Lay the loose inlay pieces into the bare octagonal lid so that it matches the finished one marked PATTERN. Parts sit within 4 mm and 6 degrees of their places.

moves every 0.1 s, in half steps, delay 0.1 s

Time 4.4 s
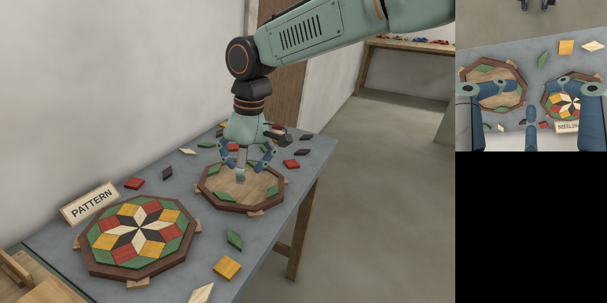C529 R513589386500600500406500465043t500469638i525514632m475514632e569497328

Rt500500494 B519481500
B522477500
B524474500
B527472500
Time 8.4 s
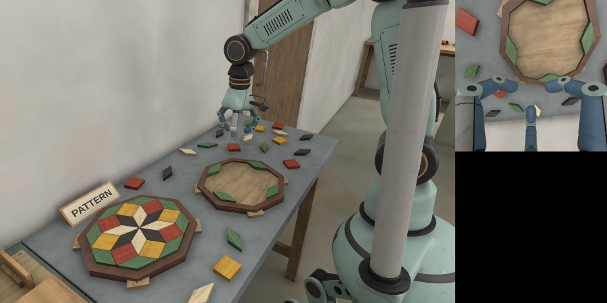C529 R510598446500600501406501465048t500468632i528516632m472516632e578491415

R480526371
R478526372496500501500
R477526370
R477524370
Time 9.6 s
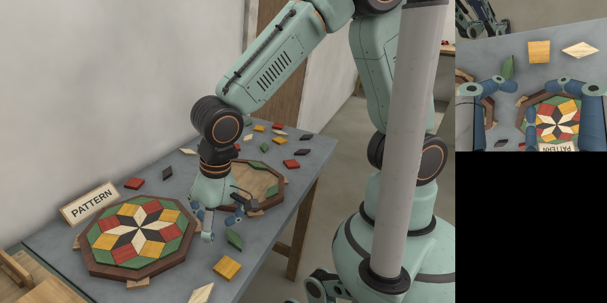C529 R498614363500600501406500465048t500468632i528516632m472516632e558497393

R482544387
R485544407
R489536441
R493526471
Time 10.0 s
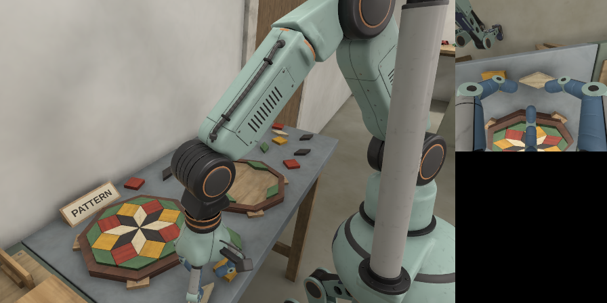C529 R494623339500600501406500465048t500468632i528516632m472516632e548505379

R497514488
hold
hold
hold
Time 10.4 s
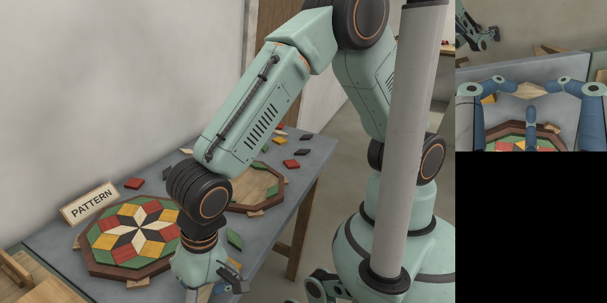C529 R493626335500600500406500465048t500468632i528516632m472516632e546508376

hold
R500502508t500501500i498499499m502499499
R502504516t500503499i495497498m505497498
R501508512t500501500i498499499m502499499
R501512504t500503499i495498499m505498499
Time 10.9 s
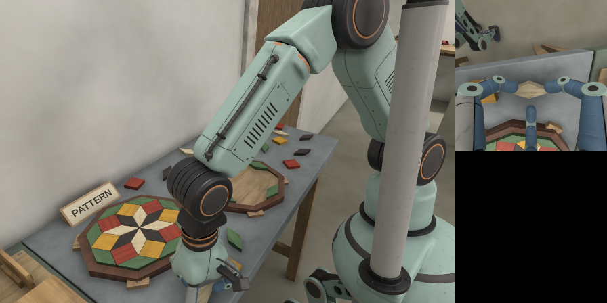C529 R494627337500600500406500465045t500469632i526515632m474515632e546508377

R500514500t500498501i501501501m499501501
R500512500t500500501i498499500m502499500
R500506502i503501502m497501502
Ri502501501m498501501
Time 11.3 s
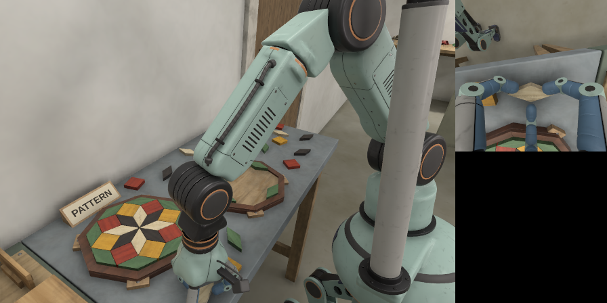C529 R494629337500600500406500465042t500470633i524514631m476514631e545509377

R500500500
hold
Rt500506499i496498500m504498500
hold
Rt500505500
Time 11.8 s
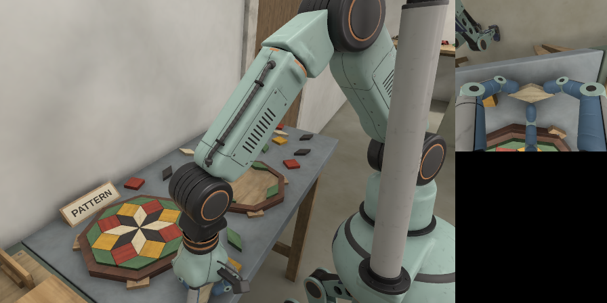C529 R494629337500600500406500465040t500473633i524514632m476514632e545509377

Rt500503500i496498500m504498500
Rt500502500i496498500m504498500
Rt500498500i500499500m500499500
Rt500500499i497498498m503498498
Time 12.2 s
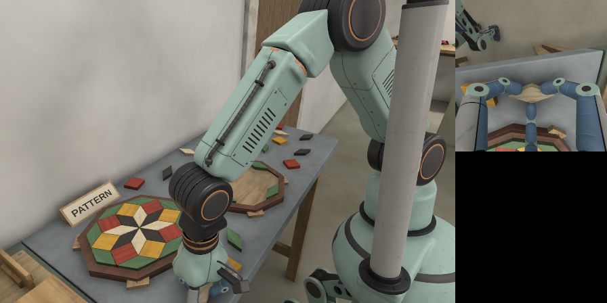C529 R494629337500600500406500465033t500476633i522512633m478513633e545509377

Rt500501498i495498497m505497497
hold
Rt500503499
hold
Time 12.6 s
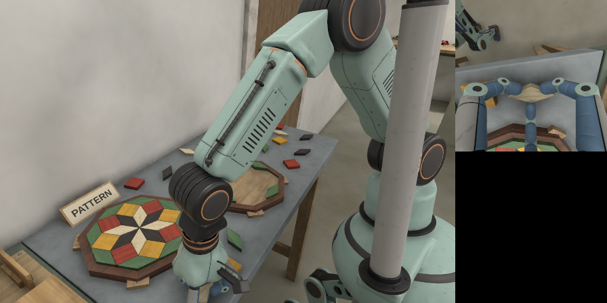C529 R494629337500600500406500465033t500475632i522511632m479512632e545509377

hold
R500484500
R500468502500498500500t500502499
R506460515500494500500i496499498m504498498
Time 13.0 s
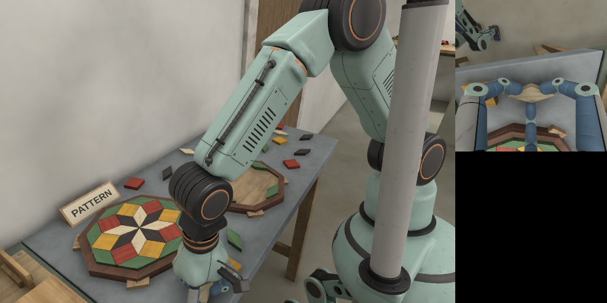C529 R494628337500600500406500465033t500476632i521511632m478512632e546508377

R511460534500490500500
R520466571500480500500
R531478604500468500500i496500499
R537486623502462500500
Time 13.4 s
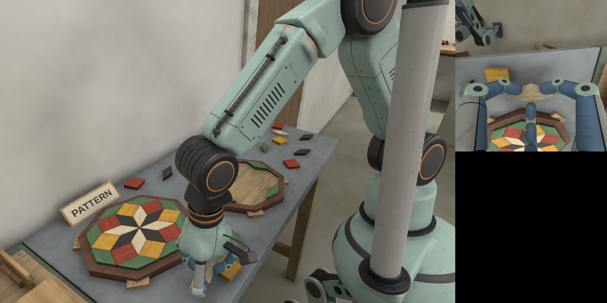C529 R496620345499600500410499457033t500476632i521511632m478512632e552502384

R538492626502460500500m505497497
R539496628502460500500i495499498m506497497
R539498630502460500500t500502499
R539500630502460500500
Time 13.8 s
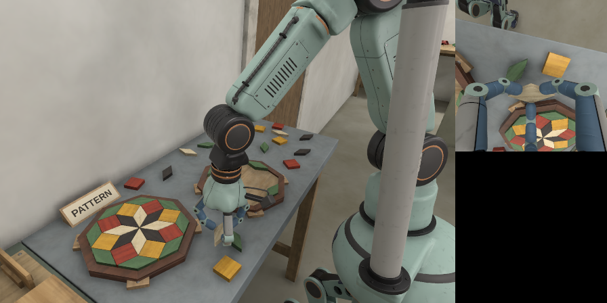C529 R505618376499600499428499430033t500476632i521511632m478512632e565494401

R540502632504460499500
R539504630504460499500
R538506626504460499500i495500498
R535510613504466499500
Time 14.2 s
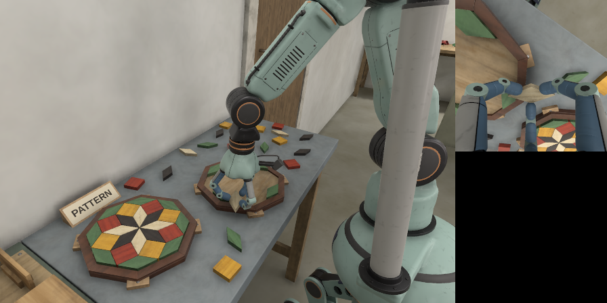C529 R513618400499600499449499414033t500476632i521511632m478512632e572492407

R528512592502472500500
R518514562502482500500
R508512531504490499500
R501506512m505497497
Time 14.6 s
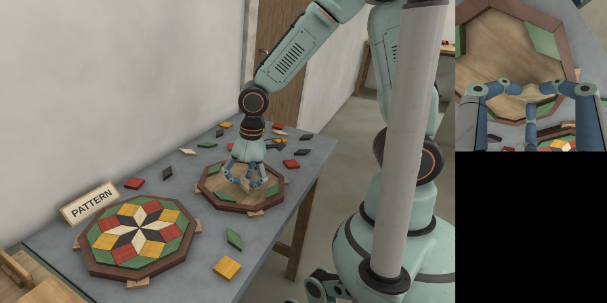C529 R519621420499600499469499405033t500476632i521511632m478512633e574491412

R499502502t500501500i496501499m504498498
hold
Rm505497498
hold
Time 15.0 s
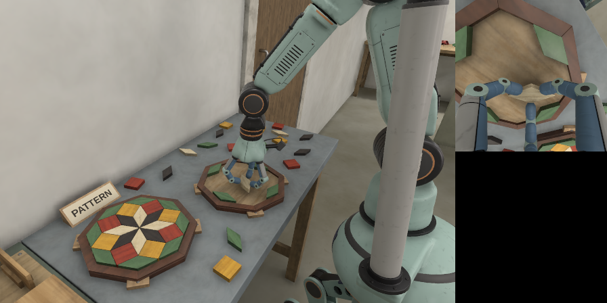C529 R519621421500600500470500405033t500476632i521511633m478512633e574492412

hold
R503508497
R505516497500498500500m506498497
R503518497
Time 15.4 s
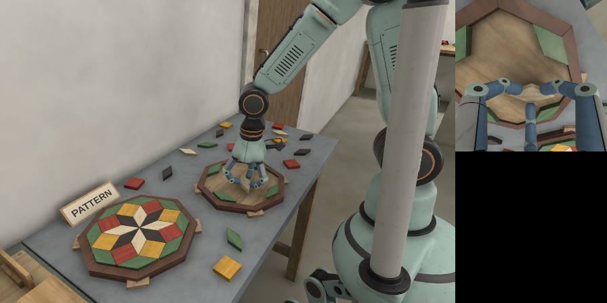C529 R519623421500600500470500405033t500476633i520512633m478512633e573492412

R502518500
R502514500
hold
R500502500
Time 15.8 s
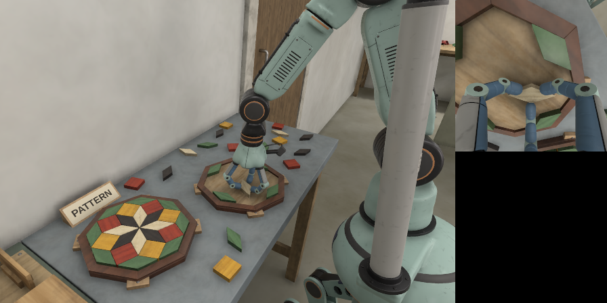C529 R520626421500600500471500404033t500476632i521512633m478512633e571493413

hold
Ri497499498
hold
Ri498500499m504498498
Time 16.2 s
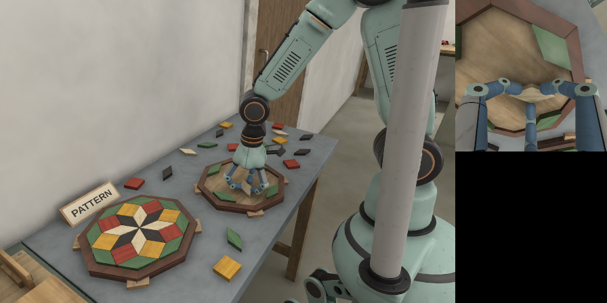C529 R520626421500600500471500404033t500476633i521512633m478512633e571493413

Rt500501500i499500500m501499500
Rt500499500i501501500m499500500
Rt500496500i503502500m497502500
Rt500494501i505503500m495503500
Rt500495500m496502500
Ri503502500
